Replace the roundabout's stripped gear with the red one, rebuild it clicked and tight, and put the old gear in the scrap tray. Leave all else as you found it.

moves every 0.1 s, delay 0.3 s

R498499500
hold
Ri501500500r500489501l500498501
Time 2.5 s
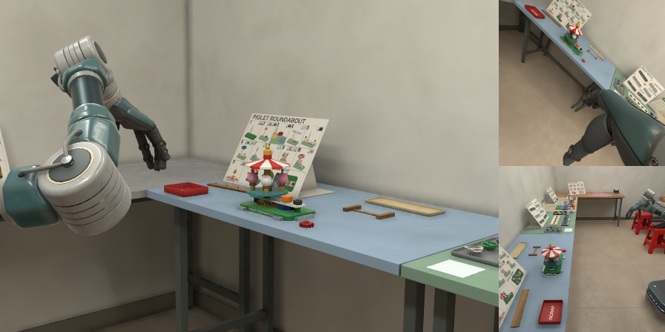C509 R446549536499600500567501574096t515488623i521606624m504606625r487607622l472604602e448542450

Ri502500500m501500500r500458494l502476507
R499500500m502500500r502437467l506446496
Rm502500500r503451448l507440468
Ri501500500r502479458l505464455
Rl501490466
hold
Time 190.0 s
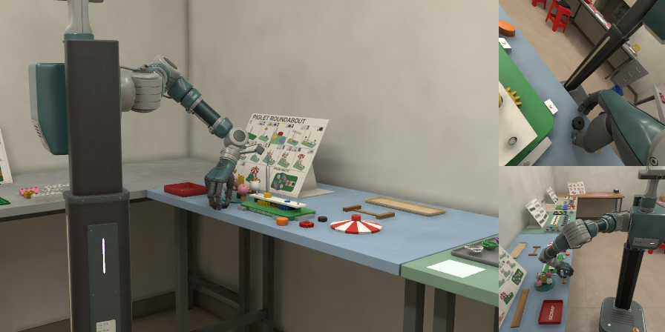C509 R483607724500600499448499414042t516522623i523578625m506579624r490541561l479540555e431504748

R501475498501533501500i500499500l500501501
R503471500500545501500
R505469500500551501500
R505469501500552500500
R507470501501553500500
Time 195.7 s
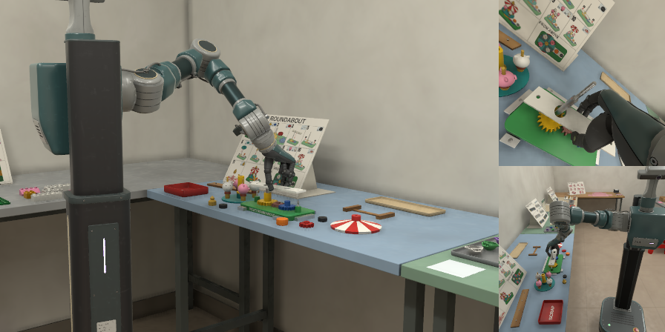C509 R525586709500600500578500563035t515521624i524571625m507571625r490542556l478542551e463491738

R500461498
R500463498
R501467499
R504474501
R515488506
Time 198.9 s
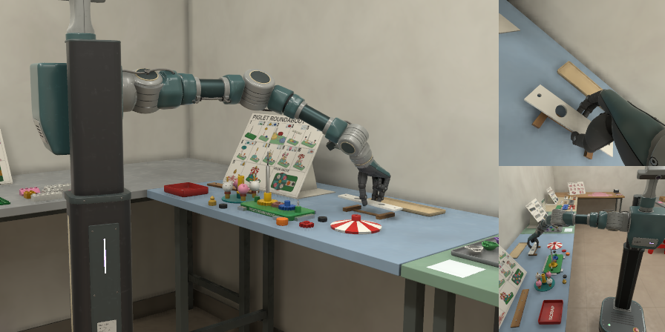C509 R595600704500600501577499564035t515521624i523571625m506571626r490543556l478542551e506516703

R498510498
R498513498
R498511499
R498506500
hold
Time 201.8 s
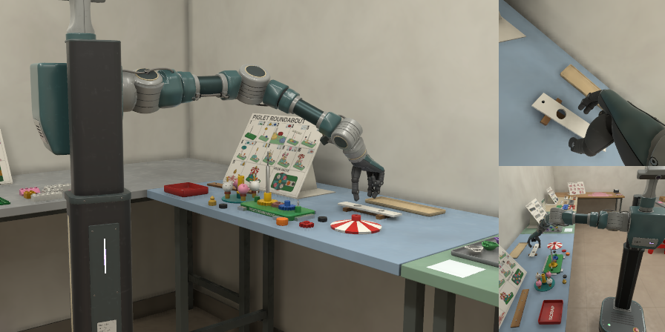C509 R586594704501600500577499564056t515511624i524582625m506582626r490540566l478539560e500509712

R441496504
R442498504
R441499504
R441501503
R442504503
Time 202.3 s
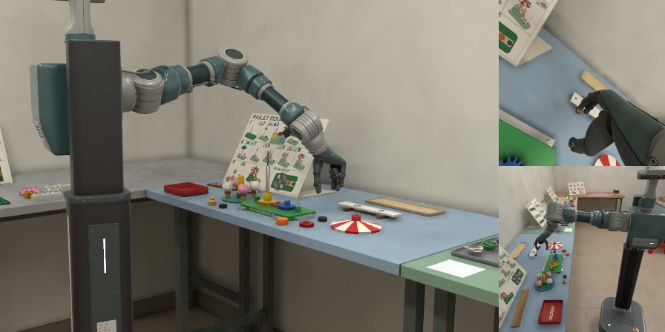C509 R557591706501600500578499562056t515511624i524582625m506582626r490540566l478539560e484497728

R445507503
R457511502
R472514501
R486510500
R495504499
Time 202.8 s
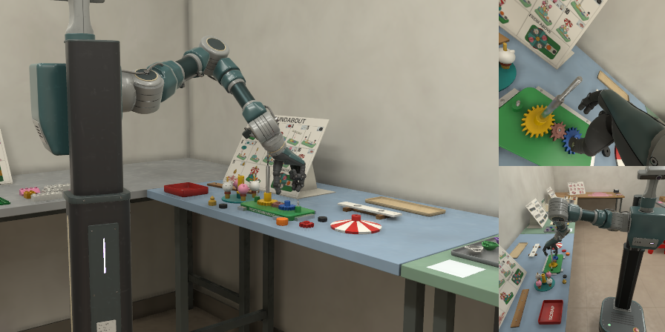C509 R528593708501600500578499562056t515511624i524582625m506582626r490540566l478539560e471491735

hold
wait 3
R501500499
hold
hold
hold
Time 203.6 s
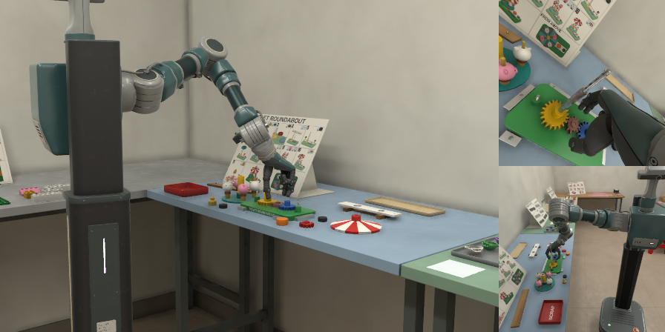C509 R525596709500600500578500563056t515511624i524582625m506582626r490540566l478539560e470491735

R499507499t500506500i500495500m500494499
R499514499
R500517499i500495500m500495500
R500515499t500504500i500495500m500496500
R499508499t500504500m500496500
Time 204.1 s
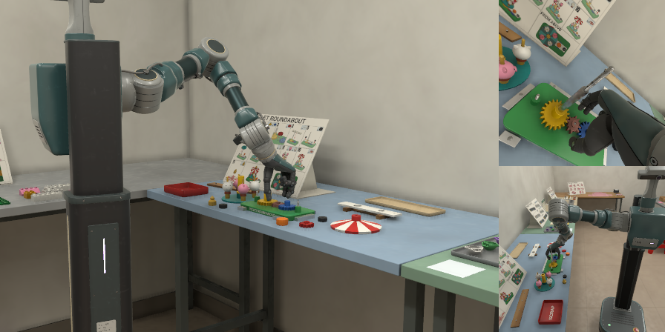C509 R525599709500600500578500563048t515515624i524578625m506578625r490540566l478539560e472493734

R499502499i500496500m500495500
Rt500504500i500496500m500495500
Rt500504500i500496500m501500500
Rt500501500i500496500
Rt500499500i500496500m500501500
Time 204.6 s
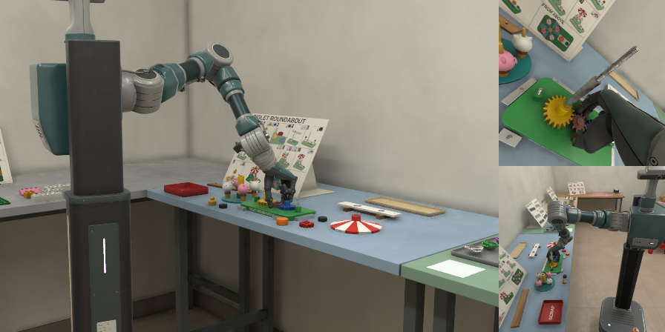C509 R525603709500600500578500563037t515520624i524572625m506572625r490540566l478539560e474495734

R499498499i500496500
R499495499i500495500
R499486499t500504500i500499500m500498500
R499474498t501509499i499497499m500496499r500500498l501500498
R498462498r500500497
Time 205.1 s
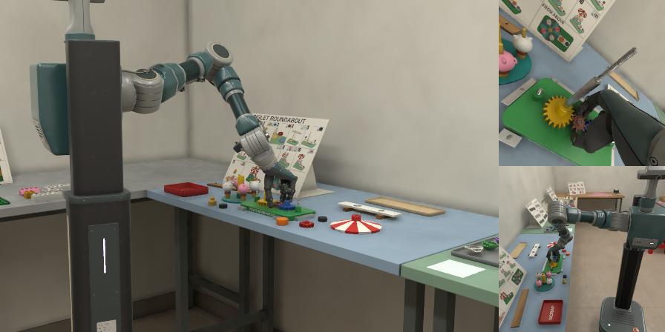C509 R525602709500600500578500563036t515519624i524567626m506573626r490540566l478539560e474495734

R497453499t501508499i499496499m500496499r500500497l501500497
R494448500t500509498m500496499r500500497
R490446500t500511498i500494499m500494499r500500497l500500498
R485446501t500510498i500495499m500494499r500500497l500500498
R480447502500498500500t500496502i501501501m500500501r500500505l500500504
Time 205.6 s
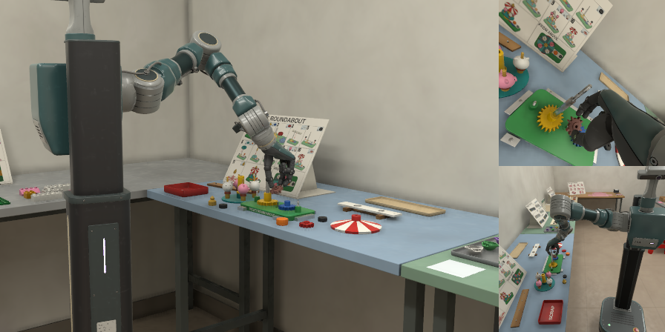C509 R524582709500600500578500563023t516528623i523564625m506569625r490540562l479539557e462484736

R475449504500488500500t500497502i500499501m500498501
R480464503500485500500t500499502m500497501
R491485500t500504500i500496500l500500501
Rt500505500i500496500m500495500
Rt499505500i500496500m500495500
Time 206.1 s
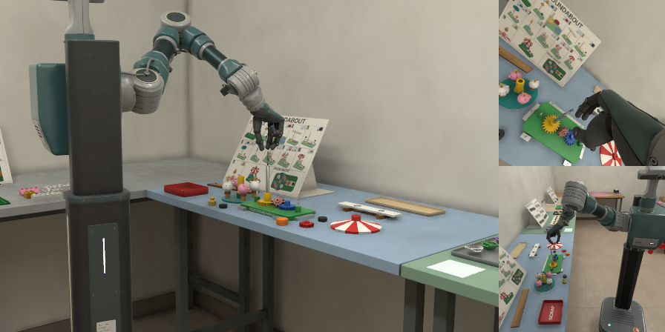C509 R514556711501600500570499572016t515531624i523561625m506564625r490540566l479539560e443470734

Ri500495500m500495500
Rt500504500i500495500m500495500
Rt500505500i500495500m500495500
R501503495502503500500t500494500i500508500m500506500
R505512487506509502500t500487500i500515500m500513500
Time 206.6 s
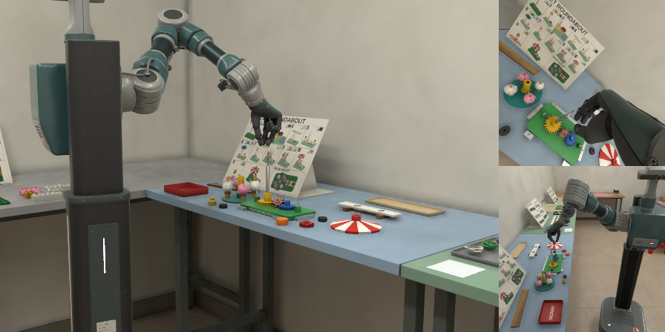C509 R514556711500600500568500573002t515538624i524554625m506556625r490540566l479539560e443469734

R509521481511514503500t500482500i500519500m500517500
R511528478514517502500t500482500i500518500m500517500
R510531478515519502500t500485500i500515500m500514500
R508532482516518501500m500509500
R507533487516516499500
